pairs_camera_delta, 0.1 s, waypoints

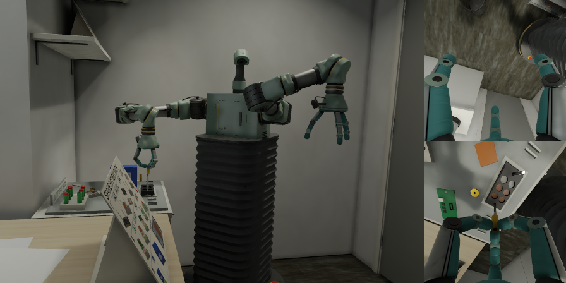R -283 117 1562, -3 99 14, 98 0 21, 9, tips 0 -13 131, 11 6 132, -11 6 131. L 411 -14 1224, -3 99 13, -87 -9 48, 142, tips 0 82 147, 71 -41 147, -71 -41 147. Base. Camera 470, 3 -99 -13

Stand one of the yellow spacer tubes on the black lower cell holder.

R: position x=-1 y=+7 z=+2 rotation rx=-0.4 ry=+0.0 rz=-0.3 grip=-9 thumb thumb_x=+0 thumb_y=+2 thumb_z=-1 index index_x=-5 index_y=-4 index_z=-4 middle middle_x=+5 middle_y=-2 middle_z=-3 | L: position x=+0 y=+0 z=+0 rotation rx=+0.0 ry=+0.0 rz=+0.1 | base forward=+0 left=+0 turn_left=+0.0
